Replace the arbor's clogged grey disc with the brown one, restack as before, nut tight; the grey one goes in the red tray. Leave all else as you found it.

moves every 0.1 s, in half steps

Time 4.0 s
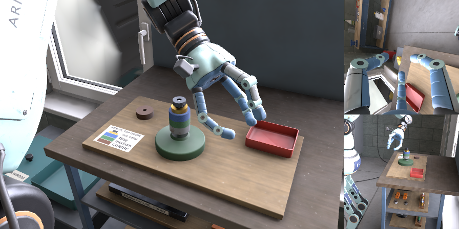C534 R529571353549564441469577556050t500462647i526515647m474515647e476472332

R482504519548552471500t500509500i499499500m501499500
R482502519546554472500t500509497i486492495m514492495
R482504519544556472500t500505500i499500500m501500500
R482504519542556473500t500509498i491495496m509495496
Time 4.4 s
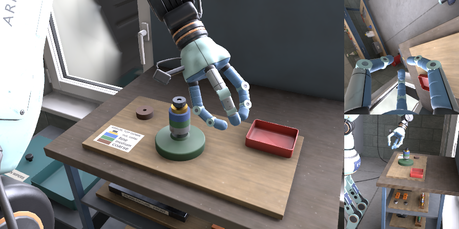C534 R524572357541573446513554583033t500472646i520512645m480512645e475471330

R480502521542558473500t500500501i506503502m494503502
R481502523541558475500
R481502525539560475500
R483500523539562477500
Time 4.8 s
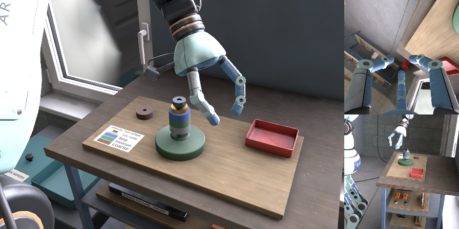C534 R520573363533582453558522578040t500472646i524514647m476514647e474470328

R483500525539562479500
R481500525536564480500
R481500527534566482500
R483498527532566482500
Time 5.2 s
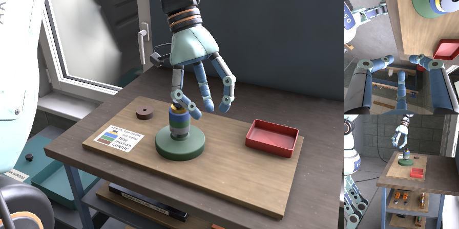C534 R516573369525589461590493543040t500472646i524514647m475514647e474469326

R483498527532566484500
R483498527531566486500
R483498527529568487500
R482498529529570489500
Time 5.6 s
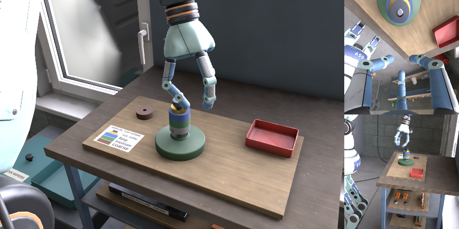C534 R511573375517594471597479490040t500472646i524514647m475514647e473468325

R484498530526570491500
R485498528526572491500
R485498528524572492500
R484498530523572494500
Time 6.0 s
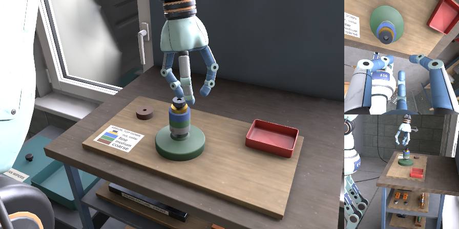C534 R508573381511597480579479443040t500472646i524514647m475514647e473467324

R484498530521572498500
R485500528520572500500
R487502526518572499500
R487502526518574499500
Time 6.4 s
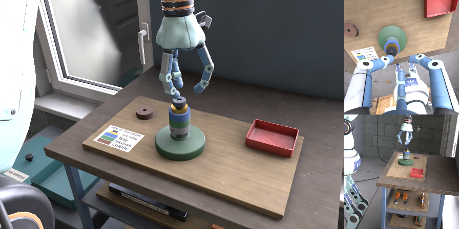C534 R504573388505599491537489408040t500472646i524514647m475514647e473467324

R487502524516572501500
R488504520513564505500
R491504517509550504500
R496504511506534503500
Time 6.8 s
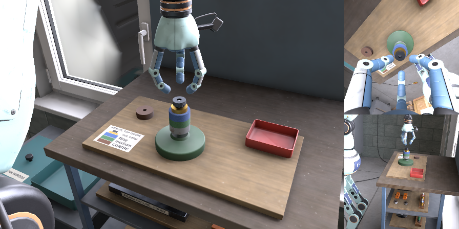C534 R502573393500600499487499401040t500472646i525514647m475514647e473467324

R497502506504518501500
hold
R500500500500500500500
hold
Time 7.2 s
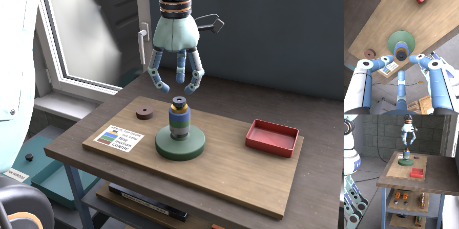C534 R501574393500600500482500402040t500472646i525514647m475514647e473467324

R500504500
R500522500
R500540500t500504500i495498500m505498500
R500548500
